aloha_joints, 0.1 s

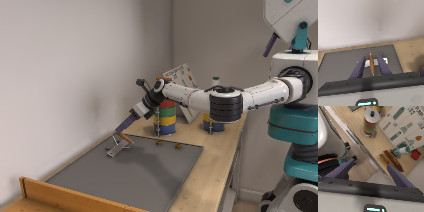R joints 127 76 -46 132 -35 115 26, 198 -265 1198, 34 20 -92, 78 -61 15, 128. L joints 85 70 -87 97 -126 54 51, 634 442 969, 71 15 -69, 20 -98 -1, 45. Torso joints 344. Base. Camera -53 1204 1376, 53 -80 -30, -84 -55 -2
[1.480, 1.216, -1.523, 1.697, -2.207, 0.948, 0.887, 0.35, 2.212, 1.327, -0.803, 2.303, -0.613, 2.011, 0.455, 1.00, 0.344, 0.000, 0.000, 0.000]

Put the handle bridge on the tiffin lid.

[1.450, 1.218, -1.529, 1.698, -2.236, 0.922, 0.911, 0.35, 2.212, 1.326, -0.803, 2.303, -0.613, 2.011, 0.455, 1.00, 0.344, 0.000, 0.000, 0.000]
